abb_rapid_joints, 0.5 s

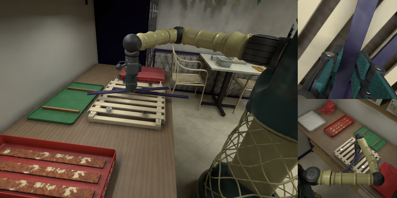R joints 97 100 81 115 88 89 41, 490 -650 86, 0 0 -100, -43 -90 0, 25. Torso joints 633. Base. Camera 971 -38 457, -62 -61 -49, -73 68 8
MoveAbsJ [96.8,99.7,81.5,115.1,88.0,89.2,41.0], vmax, fine, tool0;
g_MoveTo 24.6;
Set_torso [633.0];
Set_base [0.0,0.0,0.0];

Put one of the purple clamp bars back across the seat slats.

MoveAbsJ [97.6,97.1,80.9,109.4,88.0,89.2,17.0], vmax, fine, tool0;
g_MoveTo 15.8;
Set_base [-0.1,0.0,0.0];
